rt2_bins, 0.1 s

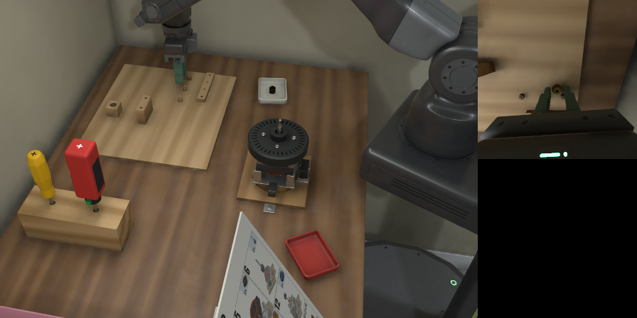R 687 78 831, 0 0 -100, 52 -86 0, 26. Camera -86 896 1633, 42 -58 -70, -81 -59 1

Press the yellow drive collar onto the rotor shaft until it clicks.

0 128 128 128 128 128 128 237
